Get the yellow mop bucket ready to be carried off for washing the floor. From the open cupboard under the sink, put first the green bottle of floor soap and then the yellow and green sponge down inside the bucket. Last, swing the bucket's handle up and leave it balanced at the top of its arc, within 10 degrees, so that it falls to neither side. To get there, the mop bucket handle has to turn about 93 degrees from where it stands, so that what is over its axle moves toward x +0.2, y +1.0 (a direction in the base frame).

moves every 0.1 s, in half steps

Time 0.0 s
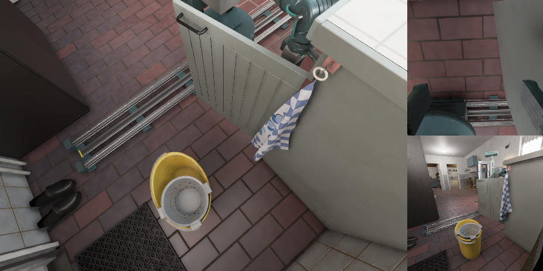C570 R563641358500600500421500438096e556589382

hold
B500505500
B500517500
B500532500
B500545500
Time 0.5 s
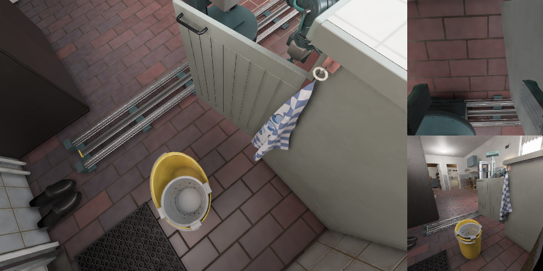C570 R568641362500600500421500438096e561589386

B500553500
B500554500
B500549501
B500539501
B500525500
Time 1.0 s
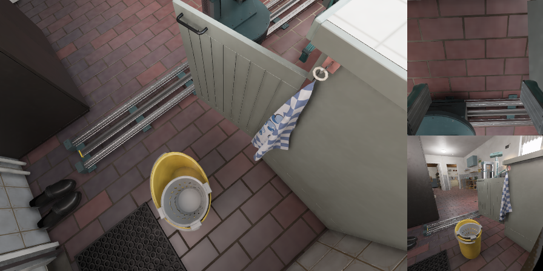C570 R591641380500600500421500438096e583589403

hold
hold
hold
hold
hold
R501502499
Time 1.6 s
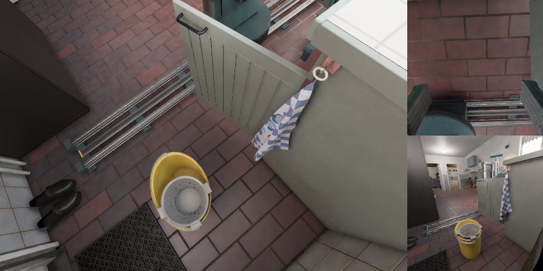C570 R591641380500600500421500438096e584589404

R509514494497498497500
R521532488492496494500
R538558479486492488500
R553578471480488486497
R564592463478486483500
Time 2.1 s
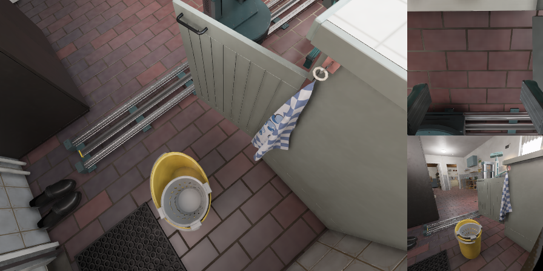C570 R596648378504600495423500436096e587597405

R570596457476484481492
R574596453476484481500
R577594447478484483494
R580586442480486486500
R580580433483486488494
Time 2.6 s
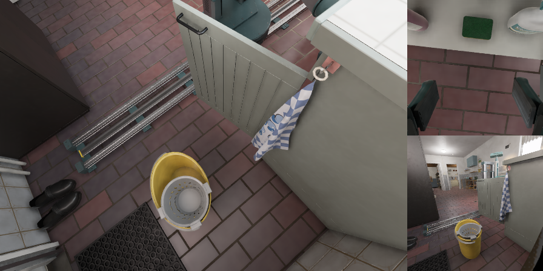C570 R613671366520596479432498427083e594617402

R583570425487486493500
R585562418490486496495
R582552409494488497500
R578548405499488499497
R571540398501488499500
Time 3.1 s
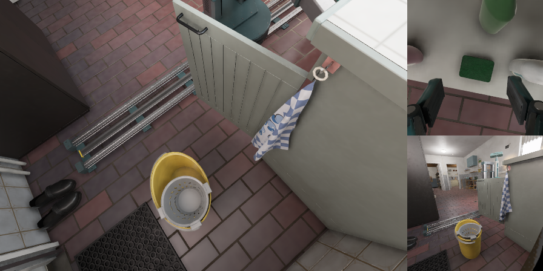C570 R630684350525593475439495421071e608630385

R562534392504490499500
R550526390506490500500
R538518393507492502500
R525510411507494502500
R515504435507496502500
